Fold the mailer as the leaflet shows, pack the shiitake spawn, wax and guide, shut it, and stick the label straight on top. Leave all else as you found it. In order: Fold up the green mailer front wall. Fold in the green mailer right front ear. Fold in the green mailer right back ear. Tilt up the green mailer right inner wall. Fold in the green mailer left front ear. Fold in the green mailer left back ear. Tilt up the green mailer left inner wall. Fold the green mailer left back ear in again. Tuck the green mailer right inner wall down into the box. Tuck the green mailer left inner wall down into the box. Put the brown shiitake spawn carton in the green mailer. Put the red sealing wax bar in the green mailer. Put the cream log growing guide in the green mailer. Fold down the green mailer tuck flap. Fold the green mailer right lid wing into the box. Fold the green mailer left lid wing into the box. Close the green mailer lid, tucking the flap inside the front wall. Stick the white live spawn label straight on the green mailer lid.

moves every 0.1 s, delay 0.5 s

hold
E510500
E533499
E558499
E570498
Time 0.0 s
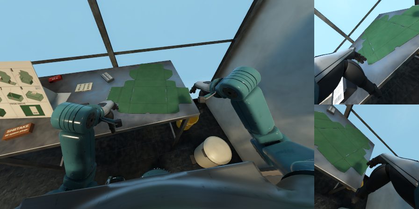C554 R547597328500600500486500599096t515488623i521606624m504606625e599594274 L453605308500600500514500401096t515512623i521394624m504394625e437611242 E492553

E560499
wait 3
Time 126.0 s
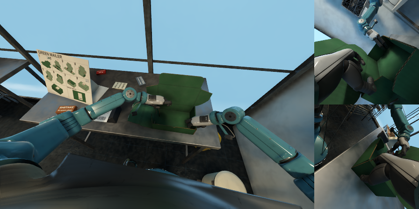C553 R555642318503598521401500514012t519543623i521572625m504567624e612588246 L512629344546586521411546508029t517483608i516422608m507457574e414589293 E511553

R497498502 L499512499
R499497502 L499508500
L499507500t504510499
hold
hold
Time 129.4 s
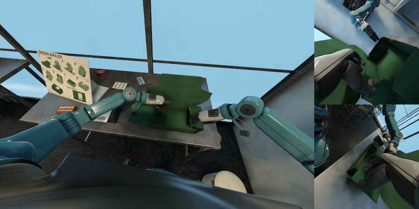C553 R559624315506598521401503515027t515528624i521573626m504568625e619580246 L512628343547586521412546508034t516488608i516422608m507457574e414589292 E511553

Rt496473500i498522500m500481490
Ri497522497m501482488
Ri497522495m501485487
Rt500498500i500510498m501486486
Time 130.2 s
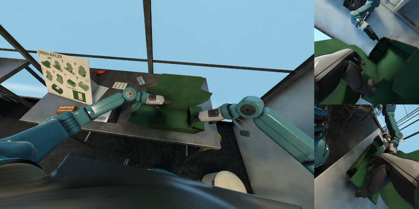C553 R559624315506598520401503515056t511499624i519598625m505543613e619580246 L512628343547586521412546508034t516488608i516422608m507457574e414589292 E511553

Rm500501494
Rm500501494
Rm500501494
Rm500501494
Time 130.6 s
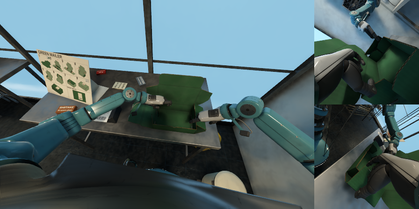C553 R559624315506598520401503515050t511498624i520599625m505528596e619580245 L512628343547586521412546508034t516488608i516422608m507457574e414589292 E511553

R500500501m500502494
Rm500502494
Rm500503495
Rm500503495
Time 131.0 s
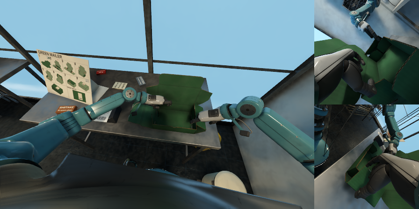C553 R559624315506598520401503515049t511498624i521596626m505529587e619580246 L512628343547586521412546508033t516488608i516422608m507457574e414589292 E511553

Rm500503495
Rm500503495
R500489500t504504500i500495500m499520536
R500468497t504509500i500490500m499547552
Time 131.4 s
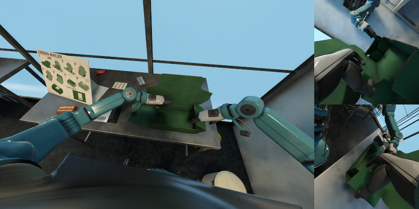C553 R559624315506598520401503515051t511498624i521596626m505531579e619580245 L512628343547586521412546508033t516488608i516422608m507457574e414589292 E511553

R503461497499502503500t503510500i500489500
R509469499498505509500i500496500
R516482502497509517500t501507500i500497500m500507502
R522495505496513524500t500501500m500503501
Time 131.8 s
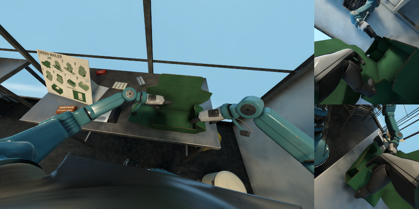C553 R559624314506598520401503515052t511498624i521596626m505535574e619580245 L512628343547586521412546508033t516488608i516422608m507457574e414589292 E511553

R526503506495515528500t500501500i500499500m500501500
R527505507495516529500t501514498i500490499m500496499
R526507506496515527500t500502500i500498500m500501500
R522512505496513523500
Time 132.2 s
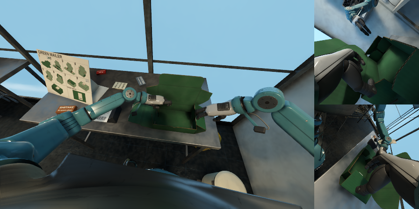C553 R561609313498598519402494520060t515508625i521586626m504580625e623575245 L512628343547586521412546508033t516488608i516422608m507457574e414589292 E511553

R516521504497509517500i500503500
R509532502498504508500m500501500
R504539501499501502500
R502541501500500500500
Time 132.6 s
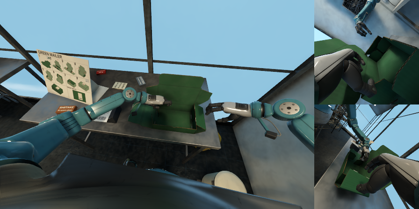C553 R570609315462591517419459542047t516517624i521580625m504579625e625576232 L512628343547586521412546508033t516488608i516422608m507457574e414589292 E511553

R501532501
R500516501
R500504501
hold
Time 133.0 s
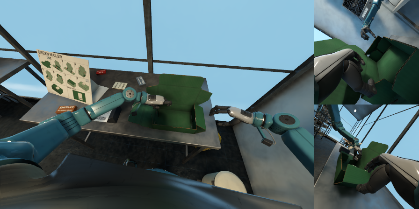C553 R576619316446582518434445552054t515512625i521582625m504582625e621583228 L512628343547586521412546508033t516488608i516422608m507457574e414589292 E511553

hold
R489501502501499500500
R478502503502497501500
R473502503503496501500
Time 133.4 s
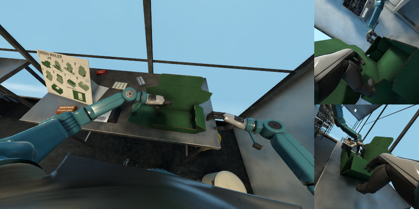C553 R576630316446582519434445551054t515512625i521582625m504582625e616589229 L512628343547586521412546508033t516488608i516422608m507457574e414589292 E511553

R473502503504496500500
R473502503503496500500
R473502503504495500500 Lt501505499
R476499504509489496500
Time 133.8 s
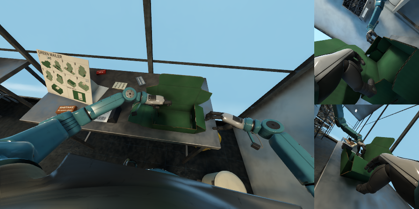C553 R573630316446582519434444550054t515512625i521582625m504582625e616589229 L512628343547586521412546508033t516488608i516422608m507457574e414589292 E511553

R479496505514483492500
R481495505517479489500
R483497504517479489500
R489498504511486493500e499496516
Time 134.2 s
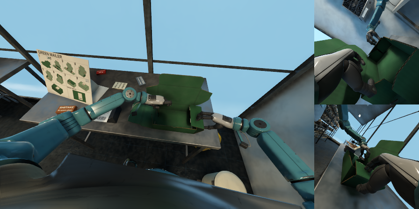C553 R561631317444580520431441543054t515512625i521582625m504582625e612593231 L512628343547586521412546508033t516488608i516422608m507457574e414589292 E511553

Rt499503500i500499500
Rt499510500i500496500m500498500
hold
Lt503505499
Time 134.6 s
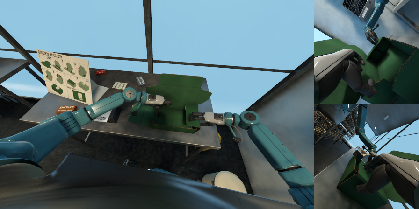C553 R553629318449583523417445510058t516509625i521582625m504582625e608594238 L512628343547586521412546508033t516488608i516422608m507457574e414589292 E511553

hold
R498501501499501498500
R497503502499502494500
R497505502498502490500
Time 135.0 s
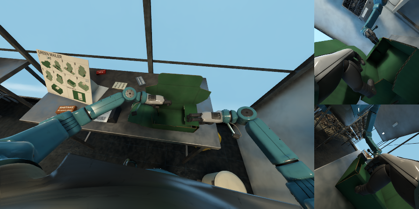C553 R551629319450583525414449500058t517507625i521580625m504581625e608593242 L511628343547586521412546508034t515488608i516422608m507457574e414589292 E511553

R497506503498503486500i500498500 Lt503505499
R497509503498504484500t499506500 Lt504505499
R498512502497504483500 L500507500
R499514502497504483500t500506500i500495500m500497500
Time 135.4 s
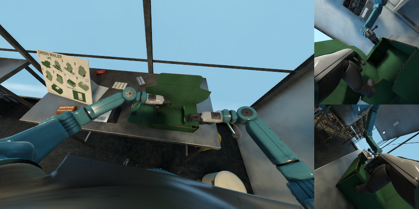C553 R551629319453585525413451501056t517508625i521579625m504580625e609593242 L511628343547586521412546508034t515489608i516422608m507457574e414589292 E511553

R500515502498504484500 L500506500
R501516501498504486500t500506499m500496500 L500505499
R502517501498503487500t499505499i500496500m500496500 L500504499
R501512501499502490500t499505499i500496500m500496500
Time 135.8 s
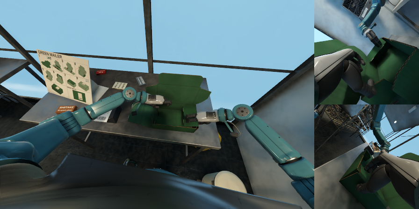C553 R551633319473593524404471506051t516513625i521578625m504580625e611590243 L512628343547586521412546508034t515489608i516422608m507457574e414589292 E511553

R501506501t500504500i500495500m500497500
R501502500t500504500m500497500
Rt500504500i500496500m500497500
Rt500504499i500495499m500496499 L500500500500500500500
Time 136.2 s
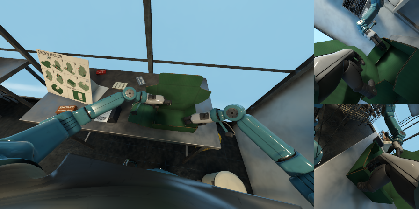C553 R552639319496598521401494512041t516520624i521575625m504576625e611589247 L512628343547586521412546508036t516491608i516422608m507457574e414589292 E511553

Ri500495499m500497500
Rt500504499i500495499m500497500
Rt500505499i500495499m500498500 Lt500502498
Rt500506499i500494499m500497499
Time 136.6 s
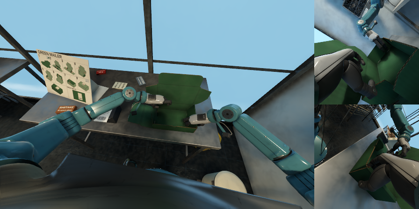C553 R552641320503598521401500513032t516525624i521571625m504572625e610589248 L512628343547586521412546508036t516491608i516422608m507457574e414589292 E511553

Rt500507499i500494499
Rt501508499i500494499m500497500 Lt499501498
Rt500509498i500494499 L500503500
R499499499t500509498i499494499m500497500 L500505499499500499500
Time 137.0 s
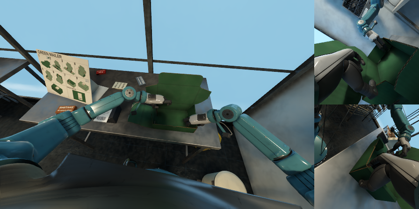C553 R553641320503598521401500513026t516527623i521568625m504568625e610589248 L511627343547586521412546508037t518492609i516422608m507457574e414589292 E511553

R498499499 L500506499
Rt500504500i500498500 L500506499
Rt500501500i500499500
Rt499500500i500501500m500501501
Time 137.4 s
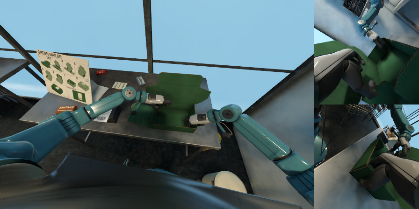C553 R553641320503598521401500513019t516530623i521564625m505565624e610589248 L511627343547586521412546508037t516492609i516422608m507457574e414589292 E511553

Rt499500500
Rt499500500i500501500
Lt502503499
Ri500499500 Lt503503499
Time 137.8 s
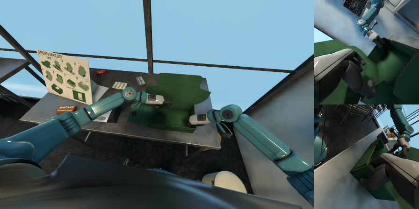C553 R552641319503598521401500513016t516531624i521562625m505563624e610589248 L512628343547586520412547508036t515490608i516422608m507457574e414590292 E511553

Rt500506500i500492500m500493500
Rt502518498i500482494m500481490
Rm500481490
Rt501517497i500491496m501482489
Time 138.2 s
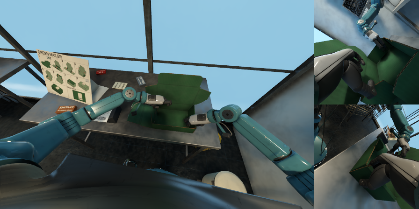C553 R552641319503598521401500513020t516529624i521564625m505564625e610589248 L512628343547586520412546508036t515490608i516422608m507457574e414589292 E511553

Rt501517496i500495498m502483488 Lt503503499
Ri499496498
hold
Ri499497499m501485489 Lt503503499
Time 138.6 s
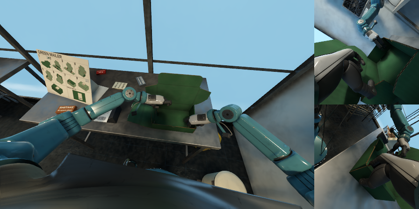C553 R552641319503598521401500513008t516531625i521555624m504555622e610589248 L512628343547586520412546508036t515490608i516422608m507457574e414589292 E511553

hold
hold
R502500500
R504498500
Lt503503499
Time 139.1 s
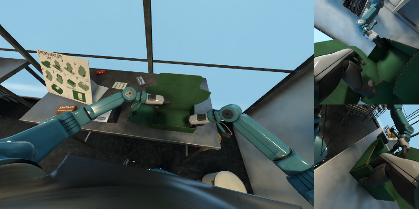C553 R552641319503598521401501513006t516531626i521554623m504552621e610589248 L512628343547586520412546508036t515491608i516422608m507457574e414589292 E511553

Lt503503499
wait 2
Rt502525491i499485492m501483488
Rt503526490
hold
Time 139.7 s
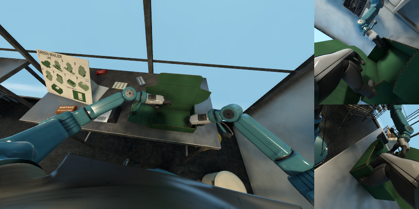C553 R553640319503598521401500513006t516532626i521554623m504553621e610589248 L512628343547586520412546508036t516491608i516422608m507457574e414589292 E511553

hold
hold
hold
Rt503524491m501483487
hold
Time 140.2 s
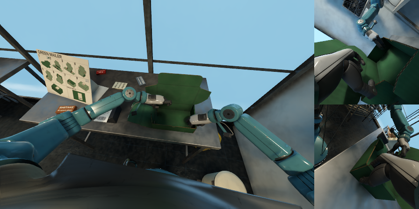C553 R553641319503598521401501513003t516534625i519552622m504552621e610589248 L512628343547586520412546508036t516491608i516422608m507457574e414589292 E511553

hold
R501503500 Lt501511505i499494508
R501505500 L500503499t500515510i499488516
R500504500 L503489497500500500500t502520511i500485515
R500504500 L509479496500501502500t500521507i500489508
L529480496499501507500t498512503i500492503
L548491494499502514500t500499504i500496501
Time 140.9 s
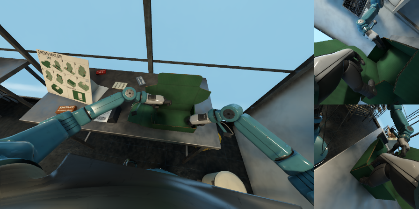C553 R553641319503598521401501513003t516534625i518552622m504552620e610589248 L512628343547586520412546508036t516491608i516422608m507457574e414589292 E511553

L559500494499502518500t500493504
R500503500 L562504494499502520500t500493503
L562505495500502520500
L557504495500501519500
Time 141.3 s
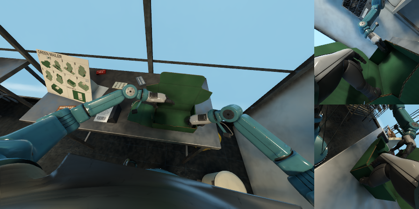C553 R553641319503598521401501513003t516533625i518551621m504551619e610589247 L515622341544588520410543508066t517511620i515404625m507457574e414587294 E511553

L536502496500501511500
hold
L500500500500500500500
hold
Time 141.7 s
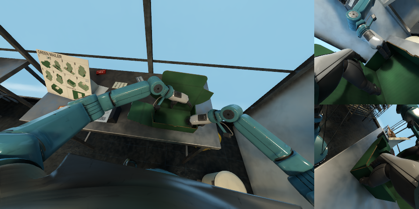C553 R553641319503598521401501513003t516533625i518551621m505551619e610589247 L539622339519597517402517511062t516506624i515402626m507457574e437581306 E511553

hold
hold
hold
L499501501
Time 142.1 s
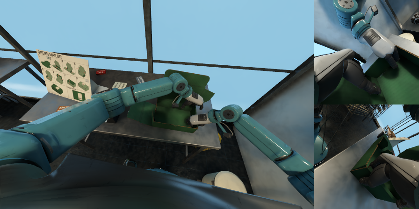C553 R553641319503598521401501513003t516533625i518550621m505550619e610589247 L551623337506598517401504512061t516505624i515402626m507457574e458575309 E511553

hold
L500501501
hold
hold
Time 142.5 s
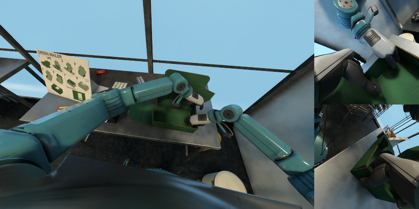C553 R553641319503598521401501513003t516532625i518550621m505550619e610589247 L551623337506598517401504512061t516505624i515402626m507457574e458575309 E511553

R500505499 L502515500500502500500
R500507499 L503528500500503500500
L503530500500503500500
R500508499 L502524501
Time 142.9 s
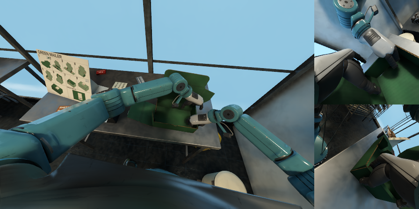C553 R553641319503598521401501513003t516532625i518550621m505550619e610589247 L551623338506598517401504512061t516505624i515402626m507457574e458575309 E511553

L500518501500501500500
R500508499 L499512501
L496515501m499499500
L495518501
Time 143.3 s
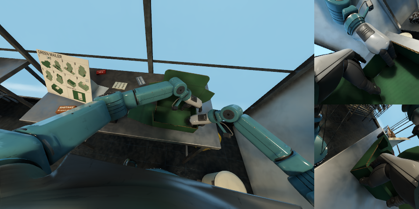C553 R553641319503598521401500513003t516532625i519550621m505550619e610589247 L551631338506598517401504515061t516505624i515402626m507457574e460577307 E511553

L494518501m499500501
hold
hold
hold
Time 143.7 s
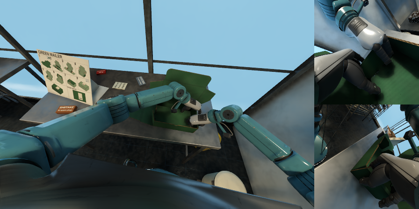C553 R554642320503598522401500513003t516532626i519549620m505550618e610589248 L553635338509598517402506516061t516505624i515402626m507457574e462579305 E511553

hold
hold
Lm500502501
Rt502516495i501494497m500491494
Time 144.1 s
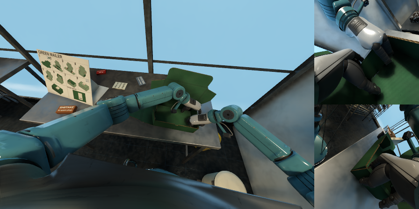C553 R554642320503598522401500513003t516531626i519549620m505549618e610589248 L553635338510598517402508516062t516505624i515402626m506456574e462580305 E511553

Rt500503499i500499499m500498499
Rt500499500i500501500m500501500
Rt500499500i499502500m499502500
Rt500499500i500502501m500503501 L494516501
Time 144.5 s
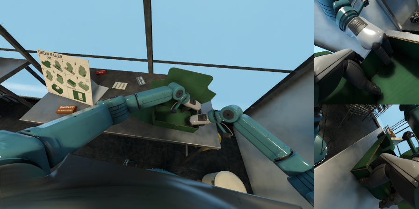C553 R554642320503598522401500513003t516531626i519549620m505549618e610589248 L553635338511598517402508516062t516505624i515402626m506456574e462580305 E511553

Rt501498500i500503501m500503501
Rt500494499i500510502m499510503
Rt500496499i500516503m499511504
Rt500499499i502512503m499510504
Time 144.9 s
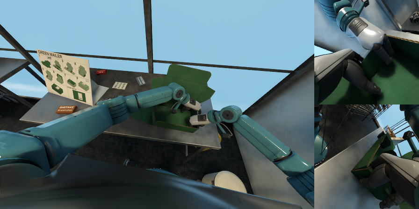C553 R553643320503598521401500513006t515529626i519550620m505550618e610589248 L553636338510598517402508516061t516505624i515402626m506457574e462580305 E511553

Rm500506503
Rt500502500i502501502m500504503
Ri501500501 Lm499500501
R500496502
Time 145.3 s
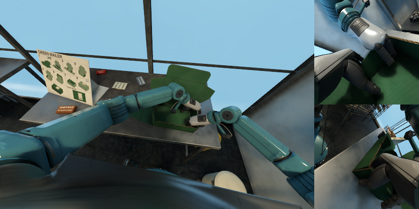C553 R553643319503598521401500513017t515525625i518558622m504557620e610590247 L553636338510598517402507516061t516505624i515402626m506457574e462580305 E511553

R500485502
R501473501 Lm500499502
R501466500
R505465499499501500500
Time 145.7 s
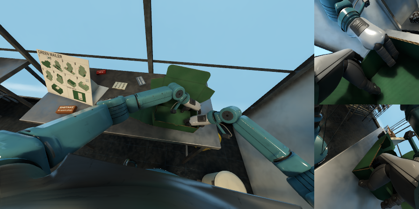C553 R553643319503598521401500513025t515526625i521567625m504566625e610590247 L553636338510598517402507516061t516505624i515402626m506457574e462580305 E511553

R514470494499502498500t500503499
R519479492499503497500
R512491495
hold
